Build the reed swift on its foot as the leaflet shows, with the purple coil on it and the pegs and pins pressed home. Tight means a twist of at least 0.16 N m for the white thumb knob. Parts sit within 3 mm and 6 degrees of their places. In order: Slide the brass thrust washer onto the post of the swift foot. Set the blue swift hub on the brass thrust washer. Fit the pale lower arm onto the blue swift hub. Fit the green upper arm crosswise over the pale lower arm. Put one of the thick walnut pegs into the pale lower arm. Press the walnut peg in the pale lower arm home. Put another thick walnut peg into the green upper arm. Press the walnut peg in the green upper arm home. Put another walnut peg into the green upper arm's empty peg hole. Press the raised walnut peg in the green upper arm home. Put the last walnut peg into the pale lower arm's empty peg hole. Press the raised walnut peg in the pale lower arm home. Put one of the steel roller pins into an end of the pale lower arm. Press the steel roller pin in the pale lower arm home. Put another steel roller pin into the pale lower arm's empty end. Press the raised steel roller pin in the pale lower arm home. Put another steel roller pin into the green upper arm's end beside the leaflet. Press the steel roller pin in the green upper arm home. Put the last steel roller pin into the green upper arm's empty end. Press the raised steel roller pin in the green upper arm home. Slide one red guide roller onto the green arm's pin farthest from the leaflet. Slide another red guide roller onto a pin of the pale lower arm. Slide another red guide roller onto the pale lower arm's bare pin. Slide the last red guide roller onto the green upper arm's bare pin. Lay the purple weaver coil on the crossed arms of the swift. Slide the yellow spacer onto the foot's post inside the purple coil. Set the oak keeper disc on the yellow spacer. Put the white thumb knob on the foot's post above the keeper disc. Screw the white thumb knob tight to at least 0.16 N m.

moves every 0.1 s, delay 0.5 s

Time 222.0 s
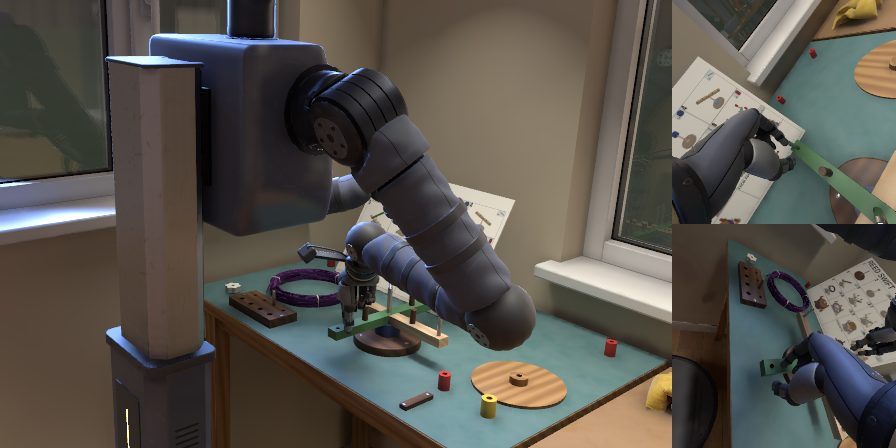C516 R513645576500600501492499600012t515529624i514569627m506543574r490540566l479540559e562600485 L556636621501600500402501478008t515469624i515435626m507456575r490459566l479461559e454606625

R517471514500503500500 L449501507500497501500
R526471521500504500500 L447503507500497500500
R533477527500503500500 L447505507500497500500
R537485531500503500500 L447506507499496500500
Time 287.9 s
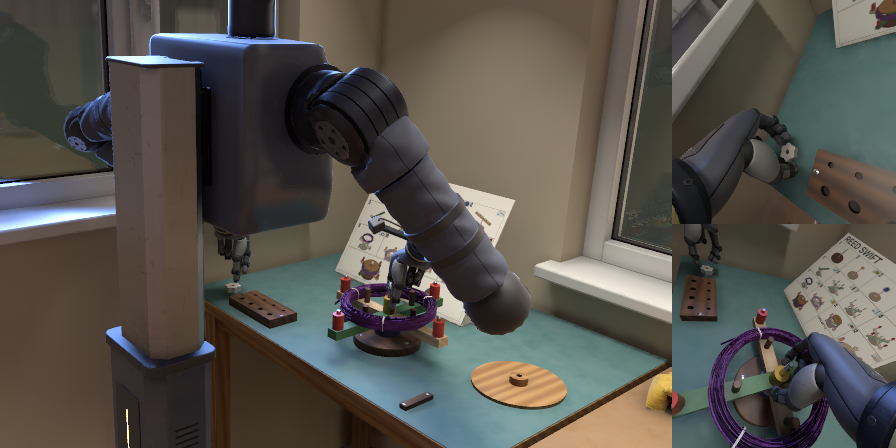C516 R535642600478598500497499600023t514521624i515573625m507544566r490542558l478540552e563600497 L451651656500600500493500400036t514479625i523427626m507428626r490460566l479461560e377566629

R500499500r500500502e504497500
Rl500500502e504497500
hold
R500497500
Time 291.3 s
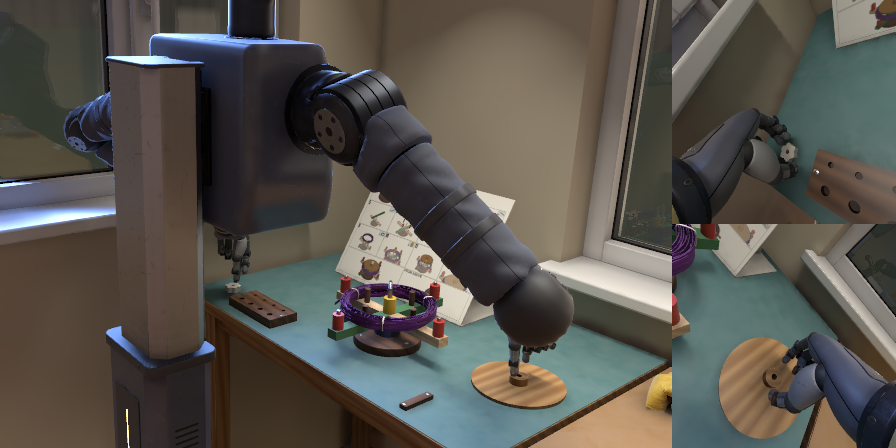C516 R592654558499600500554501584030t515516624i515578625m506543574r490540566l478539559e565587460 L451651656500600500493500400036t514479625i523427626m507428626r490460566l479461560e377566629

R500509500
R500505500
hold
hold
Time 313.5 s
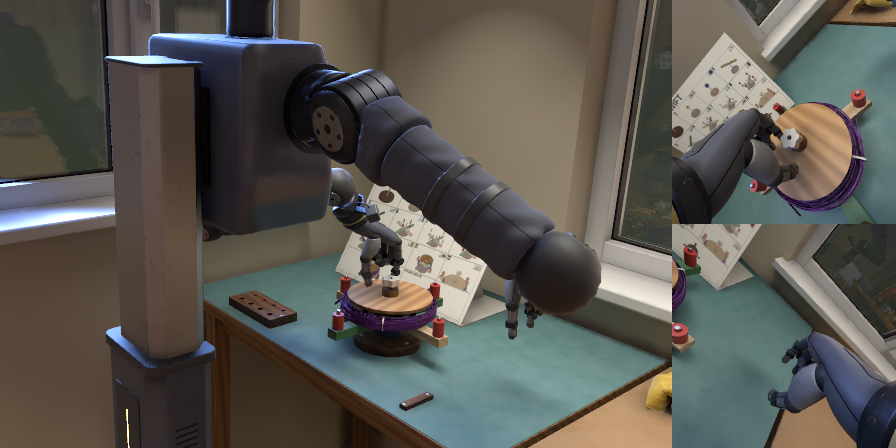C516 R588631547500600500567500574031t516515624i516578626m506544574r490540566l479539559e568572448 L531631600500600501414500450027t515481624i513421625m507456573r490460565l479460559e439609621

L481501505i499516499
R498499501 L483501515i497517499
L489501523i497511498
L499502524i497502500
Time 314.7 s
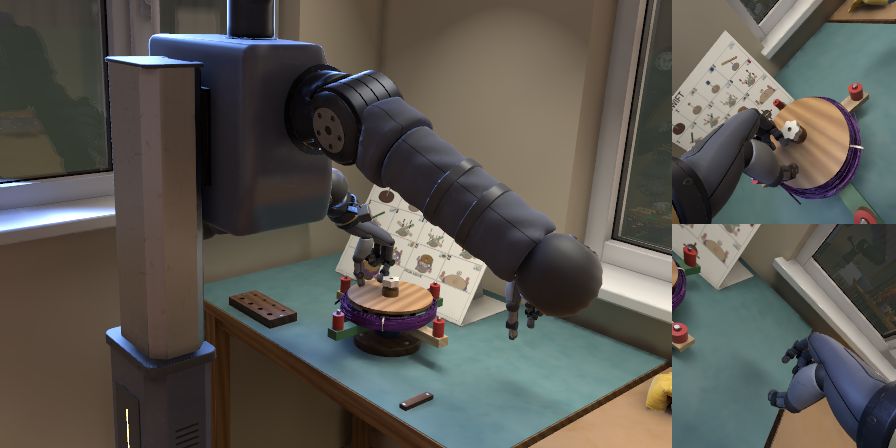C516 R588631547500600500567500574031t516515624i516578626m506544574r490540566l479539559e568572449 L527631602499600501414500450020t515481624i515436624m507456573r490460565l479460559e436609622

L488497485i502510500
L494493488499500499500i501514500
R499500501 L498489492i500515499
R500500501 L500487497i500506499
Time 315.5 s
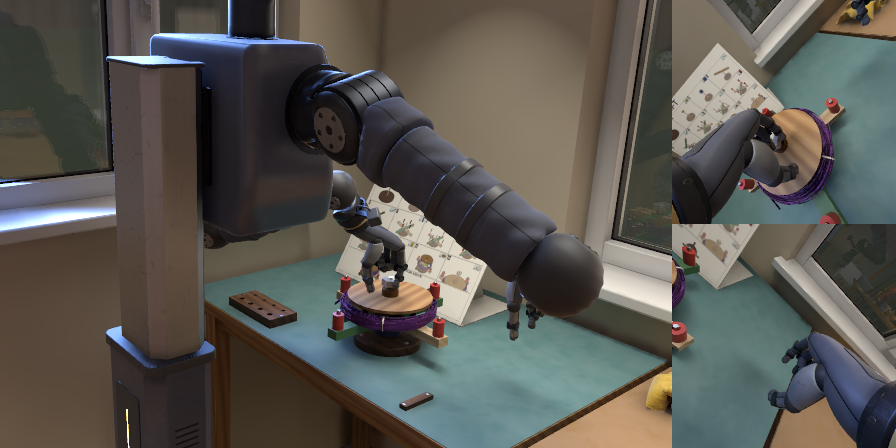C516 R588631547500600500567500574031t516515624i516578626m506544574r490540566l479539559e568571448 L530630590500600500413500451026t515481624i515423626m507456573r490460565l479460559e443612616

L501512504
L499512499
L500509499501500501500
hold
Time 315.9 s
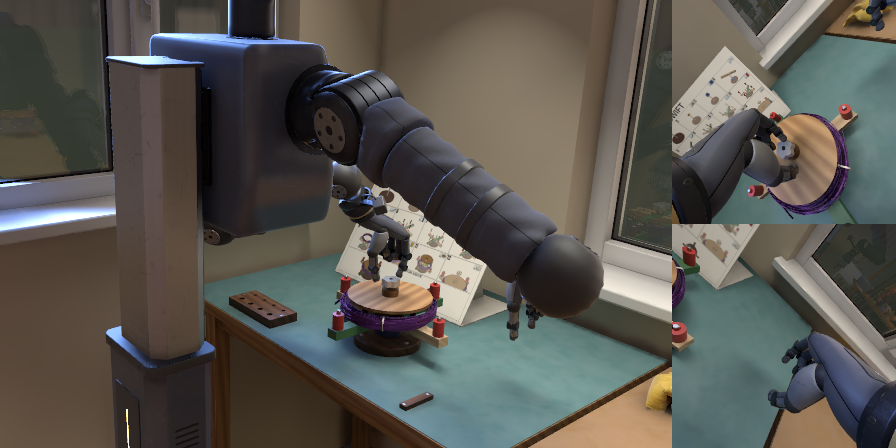C516 R588631547500600500567500574031t516515624i516578626m506544574r490540566l479539559e568572448 L533626595501600500413501450024t515481624i515427625m507456574r490460566l479461559e445610618

hold
hold
hold
hold
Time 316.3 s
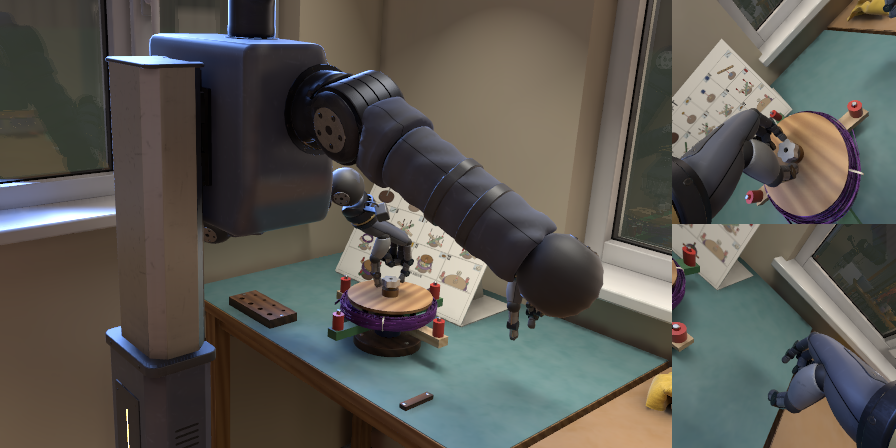C516 R588631547500600500567500574031t516515624i516578626m506544574r490540566l479539559e568572448 L534631600500600500413500450025t515481624i515426625m507456574r490460566l478461560e443610620

Lt500495500i500505500
hold
Lt500495500i500505500
Lt500499500i500500499
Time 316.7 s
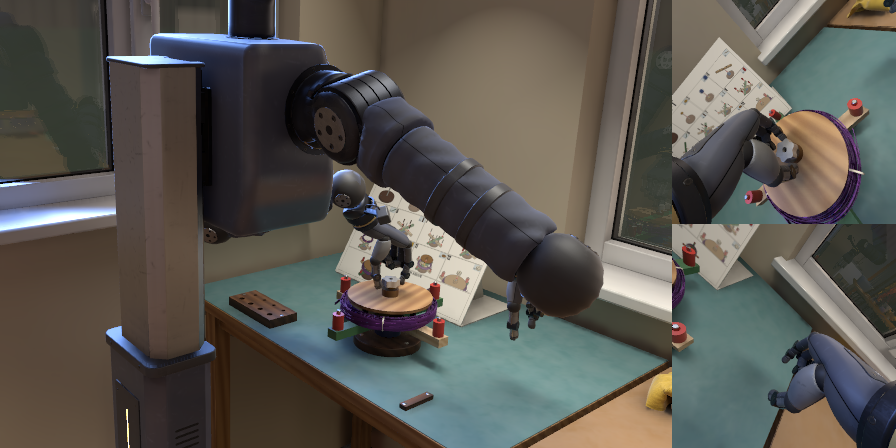C516 R588631547500600500567500574031t516515624i516578626m506544574r490540566l479539559e568572448 L534632600500600501413500450025t515481624i515426625m507456574r490460566l478461560e443610619

Lt501490498i501511498m500500499r500500499l501499499
Lt502480494i503521494m500500497r500500497l501500497
Lt503472491i504529491l501500497
Li504528490m500500497r500500497l501500497
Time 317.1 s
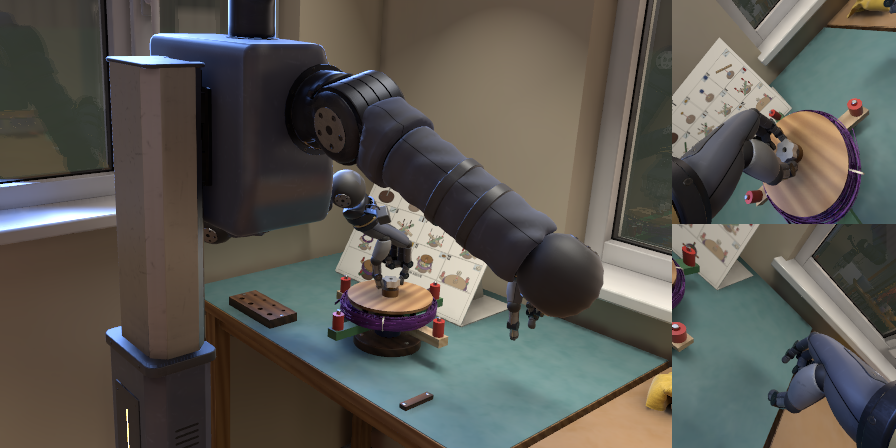C516 R588631547500600500567500574031t516515624i516578626m506544574r490540566l479539559e568572448 L534632600500600501413500450020t515478624i515428626m507456574r490460566l478461560e443610619

L500500500500510500500t502473491i504528490m500500497r500500497l501499497e496493514
L500500499500529500500m500500497r500500497
L499500500499537500500m500500497r500500497l500500498
L499500500499532500500m500500497r500499497l500500498
L500499500499526500500
L500500499499524500500m500500497r500499498l500499498
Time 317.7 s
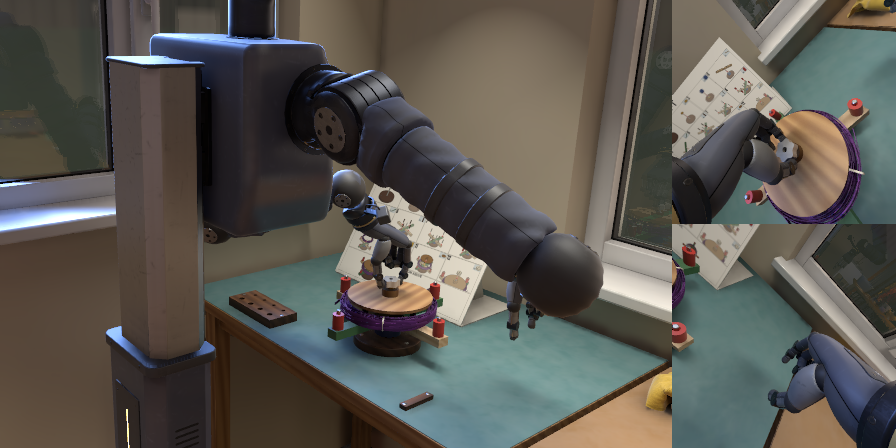C516 R588631547500600500567500574031t516515624i516578626m506544574r490540566l479539559e568572448 L534632600500600501413500450017t515475624i515430625m507456571r490460564l479461557e443610619

L500500499500523500500
L499499500500523500500
L499500500499524500500t501473491m500499498r500499499l500499499
L500500499499524500500
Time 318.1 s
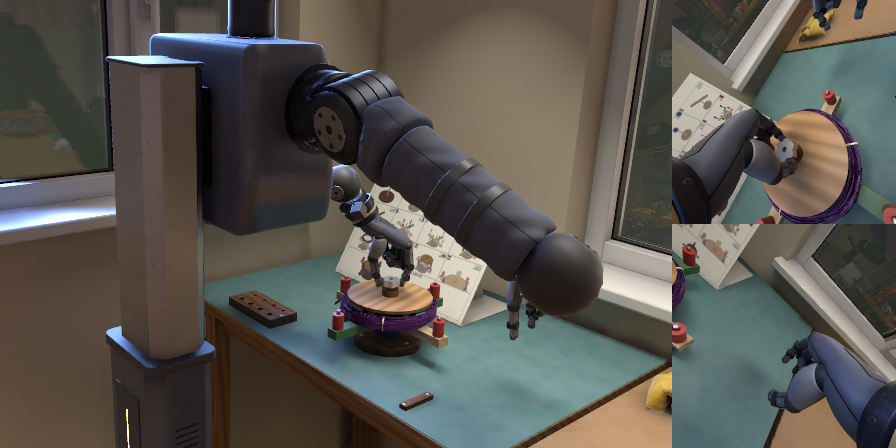C516 R588631547500600500567500574031t516515624i516578626m506544574r490540566l479539559e568572448 L534632600500600501400500494017t515475624i514430625m507456567r490460559l479460554e440602632

L500499499500518500500
L500499499500509500500t497474491i505528490r499499499
hold
hold
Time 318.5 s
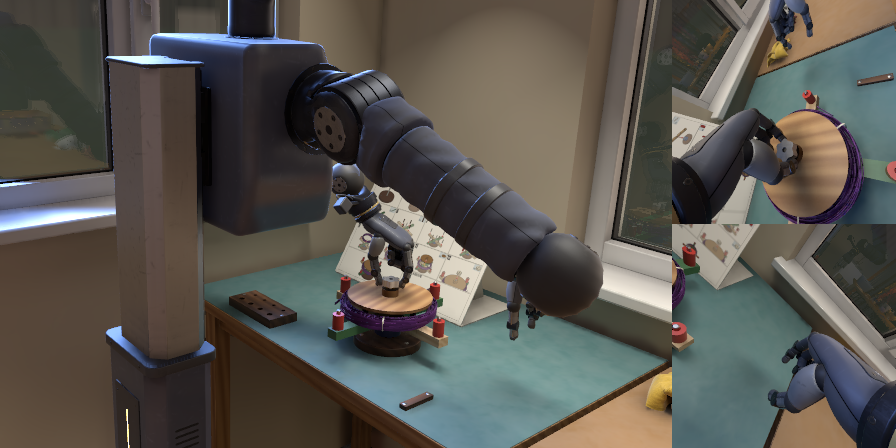C516 R588631547500600500567500574031t516515624i516578626m506544574r490540566l479539559e568572448 L534632600500600501403500525017t516475624i514431625m507456564r490459558l479459552e440595640

hold
Lt495473491r500499499
hold
hold
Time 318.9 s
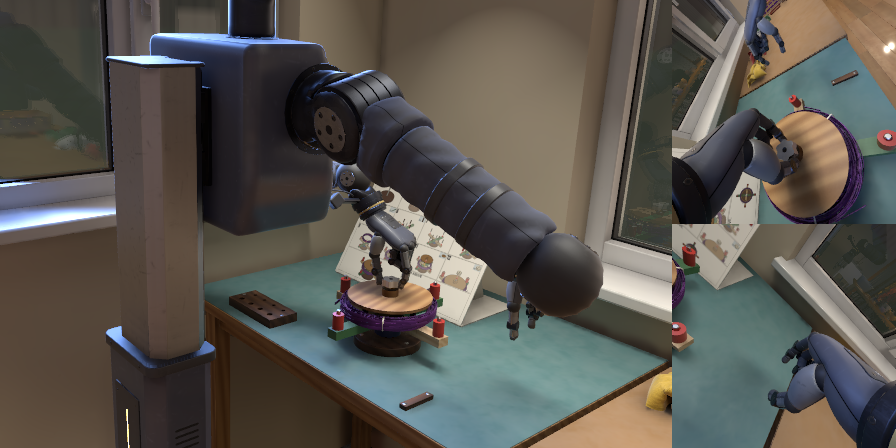C516 R588631547500600500567500574031t516515624i516578626m506544574r490540566l479539559e568572448 L534632600500600500415500552016t519474624i514431625m507455563r490458557l478459551e442591644

L499500500500510500500
L500500500500518500500t494473491
L500500500500514500500
hold
hold
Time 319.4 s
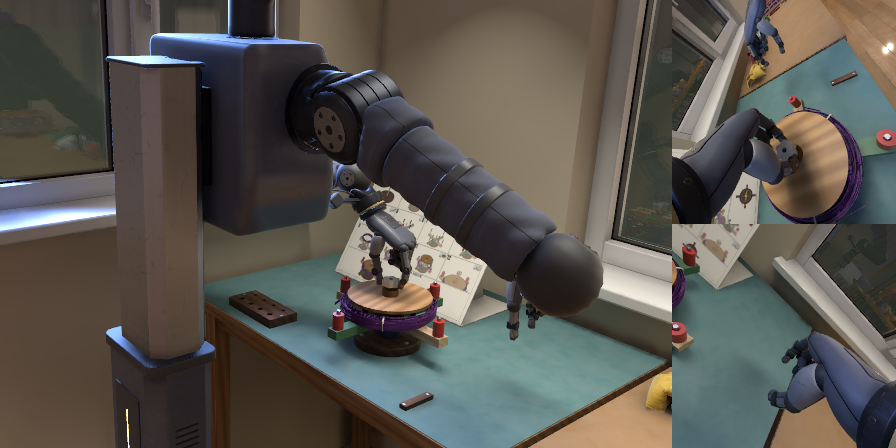C516 R588631547500600500567500574031t516515624i516578626m506544574r490540566l479539559e568572448 L534632600500600500415500552017t518475624i514431625m507455563r490457556l478458551e442591644

hold
hold
L500500500500508501500t493474491
L500499500500514500500
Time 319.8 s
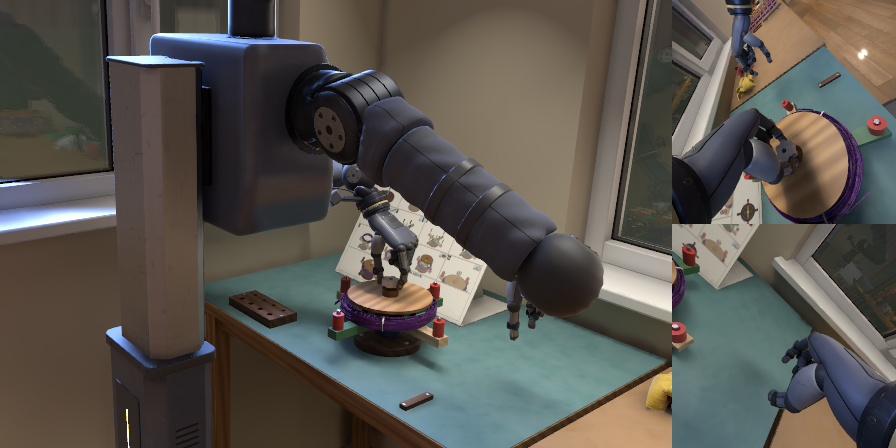C516 R588631547500600500567500574031t516515624i516578626m506544574r490540566l479539559e568572448 L534632600500600500425500566016t518474624i514431625m507455563r490457556l478458551e444589646

L500499500500510500500
hold
Lt492474490i505529489
hold
hold
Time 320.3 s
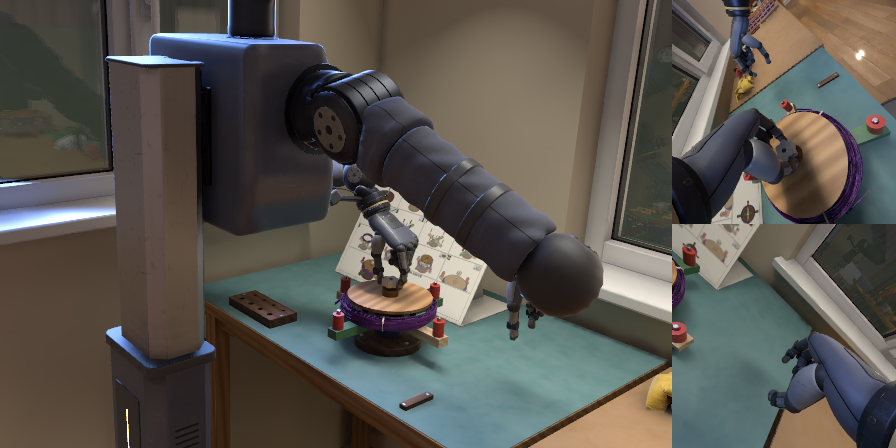C516 R588631547500600500567500574031t516515624i516578626m506544574r490540566l479539559e568572448 L534632600500600500428500569016t518474624i514431625m507455563r490457556l478458551e445589646

L500500500t496486496i503515496
Lt501500500i500500501
Lt501501500i500498500
Lt500502500i500497500
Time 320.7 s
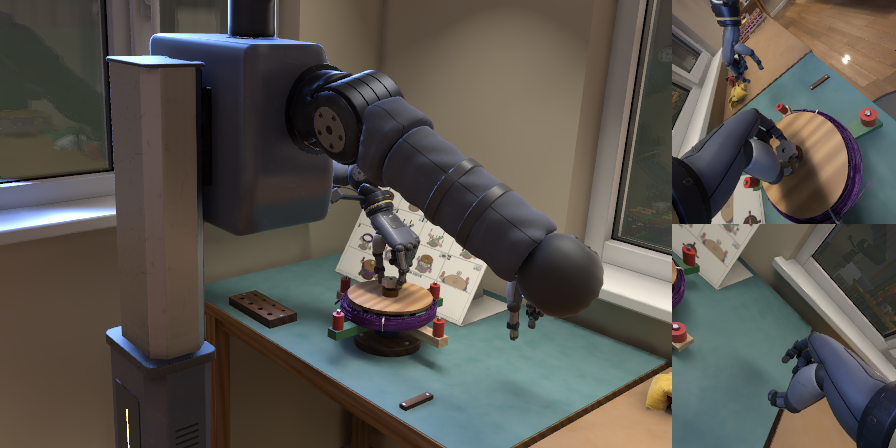C516 R588631547500600500567500574031t516515624i516578626m506544574r490540566l479539559e568572448 L534632600500600500434500575016t518474624i514431625m507455563r490457556l478458551e447588647

Lt499503500i500497499
Lt498508500i500494500m500501503r500501502l500501502
Lt498507500m500501507r501503503l500501504
Lt498504500i501497500m500502507r500502506l500501503
Lm499500506r500501504l501501505
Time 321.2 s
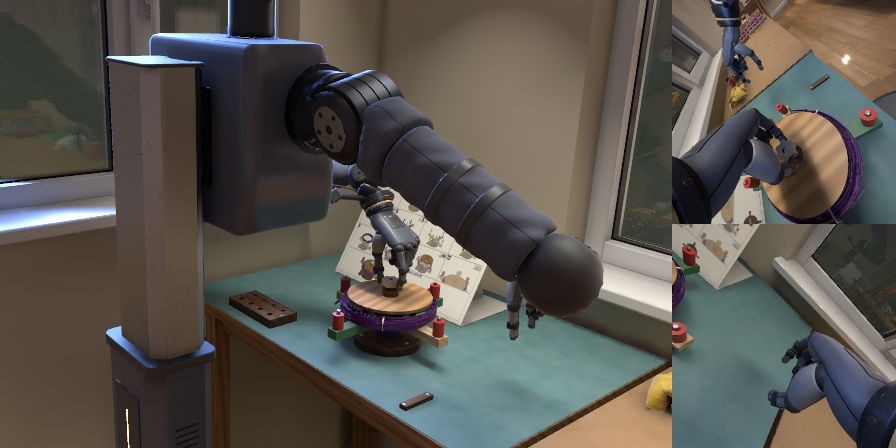C516 R588631547500600500567500574031t516515624i516578626m506544574r490540566l479539559e568572448 L534632600500600500434500575019t519476624i514429626m507455563r490457556l478458551e447588647

Lt499500500m499500505
Lt499500500r500500502l501501504
Lm500500502r500500502l500500502
Lr500500502
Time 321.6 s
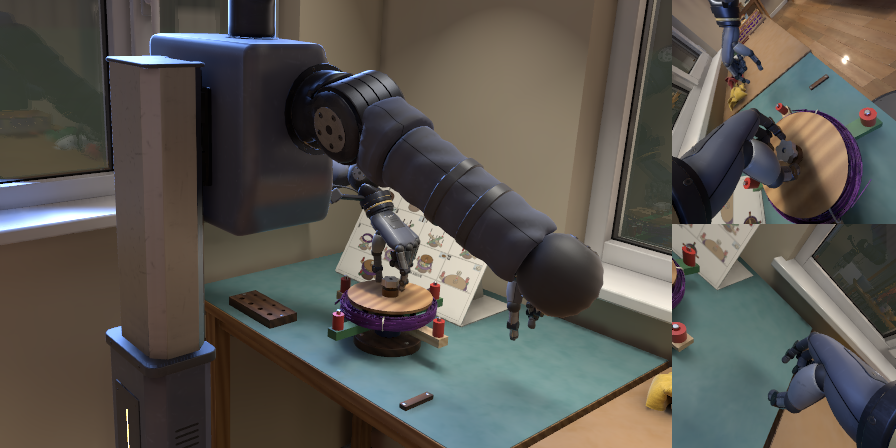C516 R588631547500600500567500574031t516515624i516578626m506544574r490540566l479539559e568572448 L534632600500600500434500575029t517483624i514423625m507456568r490459558l478460554e447588647

Lr500500502l500500501
L500497500r500500502
L500492500r500500502
L499485501
L498478504500498500500
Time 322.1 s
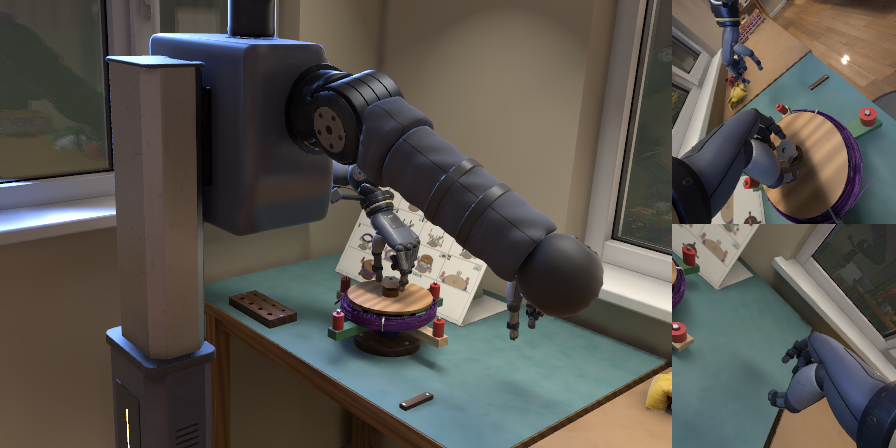C516 R588631547500600500567500574031t516515624i516578626m506544574r490540566l479539559e568572448 L534632600500600500434500575029t515484624i515423625m506457574r490460563l478461559e447588647

L494477513500493500500
L488483526500488500500
L483491536500484500500
L481495541500483500500
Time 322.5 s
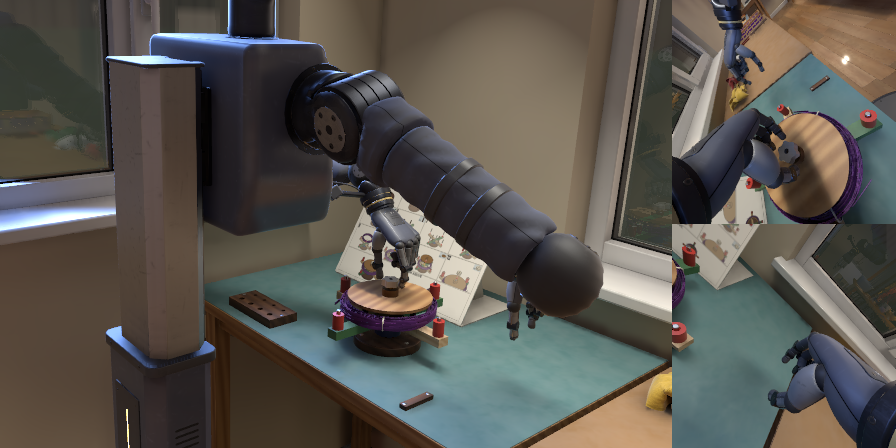C516 R588631547500600500567500574031t516515624i516578626m506544574r490540566l479539559e568572448 L534629600500600500434500575029t515484624i515423625m506457574r490460566l478461560e447587647

L480498543500482500500
L481500543500482500500
L481500542500482500500
L481501541500483500500
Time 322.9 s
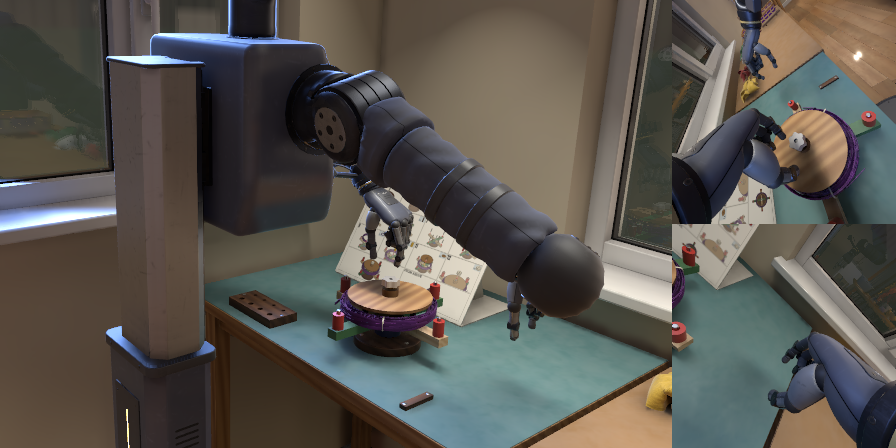C516 R588631547500600500567500574031t516515624i516578626m506544574r490540566l479539559e568572448 L531621608500600501425500566029t515484624i515423625m506457574r490460566l478461560e442583651

L482502538500484500500
L485502533500486501500
L489501526501489501500
L492502519501492500500
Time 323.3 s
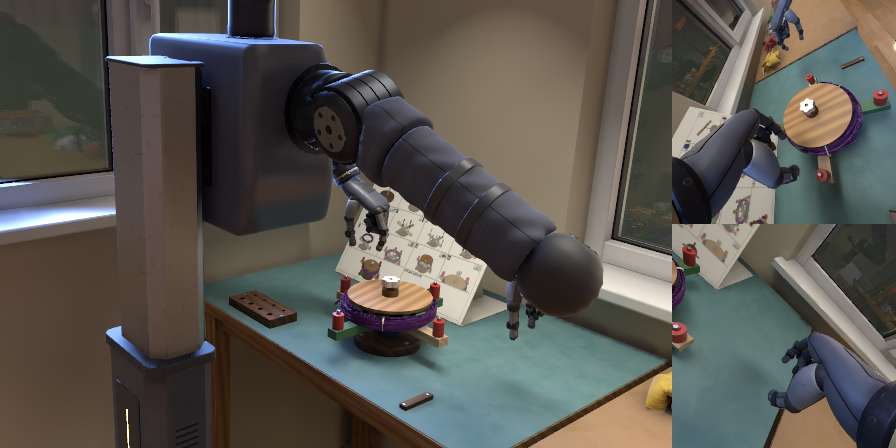C516 R588631547500600500567500574031t516515624i516578626m506544574r490540566l479539559e568572448 L521620626500600500410500543029t515484624i515423625m506457574r490460566l478461560e425577653

L495501512500495500500
hold
hold
hold
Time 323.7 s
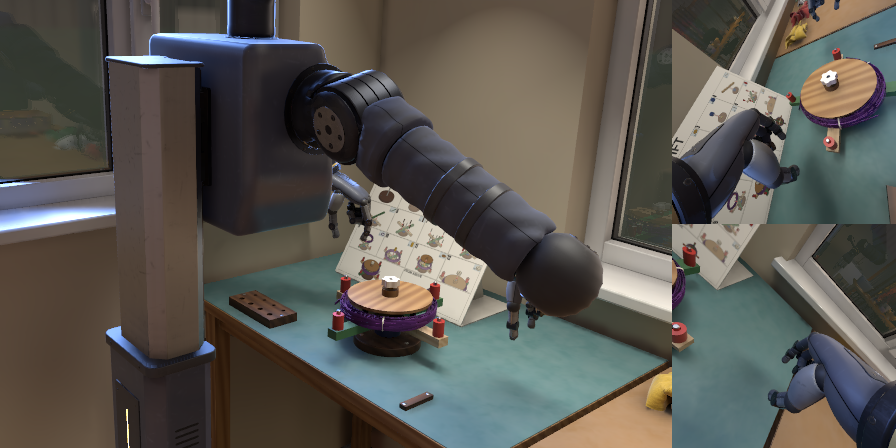C516 R588631547500600500567500574031t516515624i516578626m506544574r490540566l479539559e568572448 L514621642500600500402500521029t515484624i515423625m506457574r490460566l478461560e412570654

hold
hold
hold
hold
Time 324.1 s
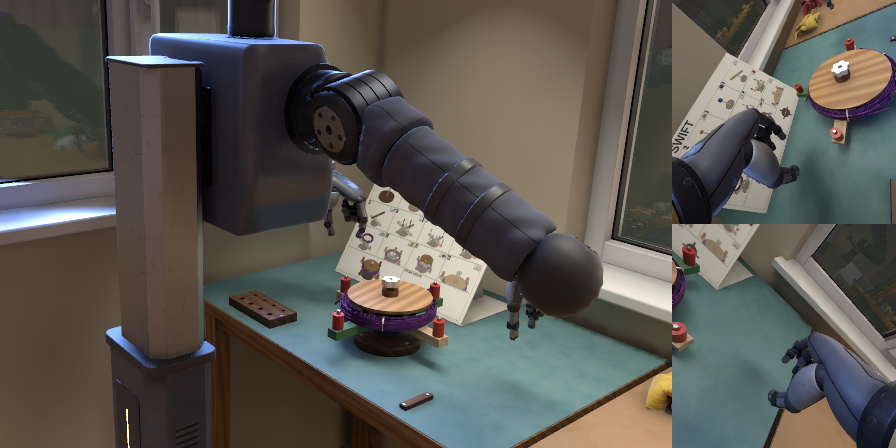C516 R588631547500600500567500574031t516515624i516578626m506544574r490540566l479539559e568572448 L512621646500600500401500515029t515484624i515423625m506457574r490460566l478461560e409568653

hold
hold
hold
hold
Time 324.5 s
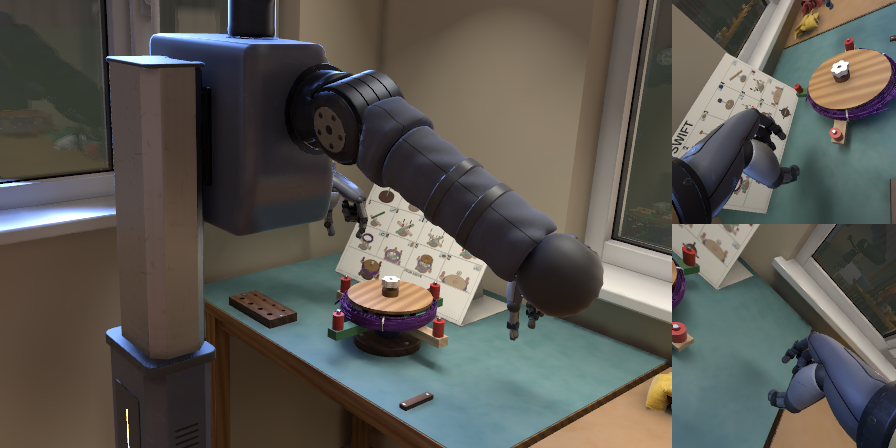C516 R588631547500600500567500574031t516515624i516578626m506544574r490540566l479539559e568572448 L512621646499600500401499515029t515484624i515423625m506457574r490460566l478461560e409568653

hold
hold
hold
hold
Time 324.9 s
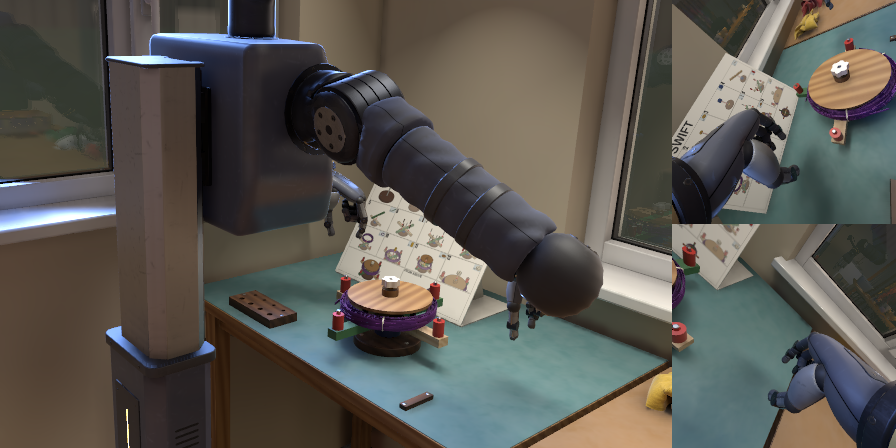C516 R588631547500600500567500574031t516515624i516578626m506544574r490540566l479539559e568572448 L512621646499600500401499515029t515484624i515423625m506457574r490460566l478461560e409568653

done
